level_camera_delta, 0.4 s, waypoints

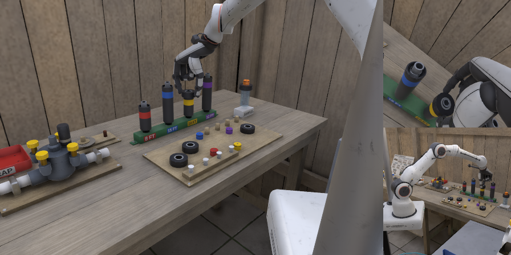R -11 298 1003, 0 100 0, -72 0 70, 34, tips 15 28 176, 27 104 178, 9 63 99, -14 58 88, -31 58 79. Base. Camera 1218, 0 41 91, 100 -1 0

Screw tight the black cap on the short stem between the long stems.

R500500500500500499474t481519500i519482499m500500500r500500500l500500500 B500500500
